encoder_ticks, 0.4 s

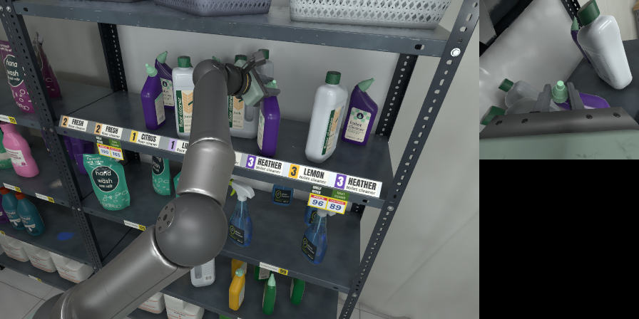R joints 80 45 109 90 76 -59 -82, 634 -233 972, 85 -44 -29, -53 -65 -55, 29. Torso joints 556. Base. Camera -142 -403 1240, 80 26 -54, 33 -94 3
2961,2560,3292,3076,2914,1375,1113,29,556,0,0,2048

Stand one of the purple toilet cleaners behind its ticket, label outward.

2965,2574,3286,3090,2893,1379,1125,19,556,0,0,2048
